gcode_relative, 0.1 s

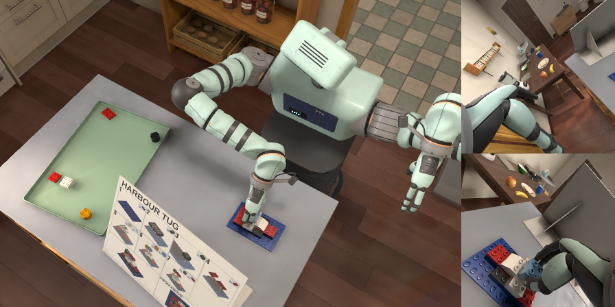R 512 8 78, 0 -1 -100, 100 0 0, 27, tips 13 19 104, 17 58 105, 3 59 105. L 370 330 336, 0 0 -100, -97 -26 0, 81, tips 13 10 103, 18 -89 104, 3 -90 105. Base. Camera 945 186 1199, -44 -26 -86, -51 86 0

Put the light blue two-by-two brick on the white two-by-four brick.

T1 G91 G1 X0.3 Y-0.3 Z-1.8 A0.0 B0.0 C0.0 S11.9
T1 M100 (thumb) -0.6 3.1 -0.9
T1 M100 (index) 0.1 -2.3 -0.5
T1 M100 (middle) -0.1 -1.7 -0.3
